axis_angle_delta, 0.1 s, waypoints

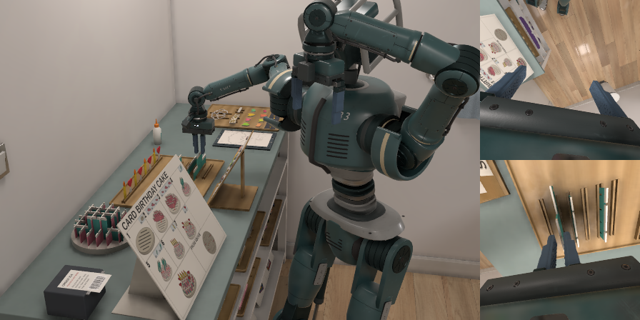R 68 -672 94, -1 0 -100, 63 -78 0, 13. L 314 161 540, 0 0 -100, 0 100 0, 110. Base. Camera 1218 1054 1001, -56 -72 -42, -79 62 -1

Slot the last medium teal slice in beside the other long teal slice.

right position: 0.1 -0.1 -2.3; rotation: 0.07 0.12 -0.99 0.7
left position: 0.0 0.0 0.0
base: 0.0 0.0 0.0
